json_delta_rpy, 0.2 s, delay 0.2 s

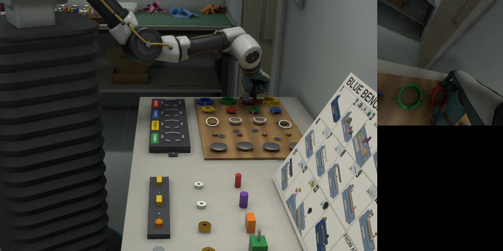R 574 -318 9, 0 -1 -100, 86 51 0, 32, tips 15 15 107, 16 78 108, 6 44 74, -10 40 66, -21 39 60. Base. Camera -411 -1452 551, 50 77 -39, 84 -54 2

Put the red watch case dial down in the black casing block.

{"arm": {"position": {"x": 0.3, "y": -0.6, "z": 8.0}, "rotation": {"roll": 0.3, "pitch": 0.0, "yaw": -0.5}}}
